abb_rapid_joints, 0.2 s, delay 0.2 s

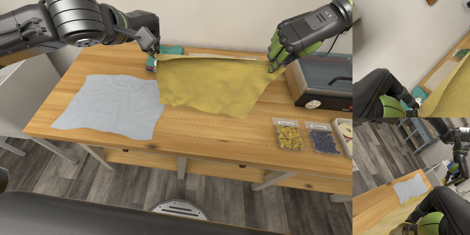R joints 84 50 -59 90 123 -91 -70, 471 -187 1149, 15 16 -98, -39 92 9, 0, tips 14 39 126, 17 50 125, 7 45 63, -10 43 56, -22 42 51. L joints 90 54 -73 129 53 -71 60, 498 120 1151, 31 -12 -94, -89 31 -33, 0, tips 14 -37 125, 18 -50 125, 7 -45 64, -10 -43 57, -22 -42 51. Torso joints 470. Base. Head 8 56. Camera 112 7 1427, 54 8 -84, 14 -99 0
T_ROB_R: MoveAbsJ [83.7,50.3,-59.4,90.2,122.6,-91.1,-70.1], vmax, fine, tool0;
T_ROB_R: g_MoveTo 0.0;
T_ROB_R: Set_thumb [13.6,39.5,126.0];
T_ROB_R: Set_index [16.7,50.4,125.3];
T_ROB_R: Set_middle [6.6,44.7,62.7];
T_ROB_R: Set_ring [-10.5,42.8,55.8];
T_ROB_R: Set_little [-21.9,41.7,51.1];
T_ROB_L: MoveAbsJ [89.9,53.9,-72.9,128.8,52.8,-70.6,59.9], vmax, fine, tool0;
T_ROB_L: g_MoveTo 0.0;
T_ROB_L: Set_thumb [13.5,-37.0,125.3];
T_ROB_L: Set_index [17.9,-49.6,125.2];
T_ROB_L: Set_middle [6.7,-44.8,63.7];
T_ROB_L: Set_ring [-10.2,-42.9,56.8];
T_ROB_L: Set_little [-22.1,-42.0,51.0];
Set_torso [470.2];
Set_base [0.0,0.0,0.0];
Set_head [8.0,55.9];

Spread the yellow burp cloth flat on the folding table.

T_ROB_R: MoveAbsJ [83.8,50.2,-59.4,90.6,122.6,-91.0,-69.7], vmax, fine, tool0;
T_ROB_R: g_MoveTo 0.1;
T_ROB_R: Set_thumb [16.9,63.1,117.7];
T_ROB_R: Set_index [20.7,31.5,117.3];
T_ROB_R: Set_middle [6.5,44.4,63.4];
T_ROB_R: Set_ring [-10.7,43.2,55.6];
T_ROB_R: Set_little [-21.4,41.7,51.2];
T_ROB_L: MoveAbsJ [89.8,54.5,-72.8,129.1,53.0,-70.3,59.7], vmax, fine, tool0;
T_ROB_L: Set_thumb [15.7,-49.6,121.5];
T_ROB_L: Set_index [19.0,-39.1,121.2];
T_ROB_L: Set_middle [6.7,-44.6,63.0];
T_ROB_L: Set_ring [-10.3,-43.0,56.9];
T_ROB_L: Set_little [-21.5,-41.4,51.2];
Set_base [-28.9,-45.1,-0.1];
Set_head [7.9,55.9];
